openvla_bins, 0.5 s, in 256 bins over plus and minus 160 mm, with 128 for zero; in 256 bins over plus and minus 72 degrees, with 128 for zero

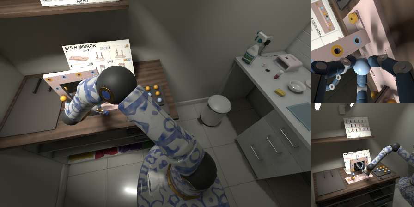R -333 -1 782, -1 -20 98, -70 70 14, 23, tips 0 -20 146, 17 9 145, -17 10 145. Base. Head -10 55. Camera 755, 0 -57 -82

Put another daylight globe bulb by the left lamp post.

46 118 65 180 124 105 14 128 128 128 128 128 128 128 128 128 128 128 128 128 128
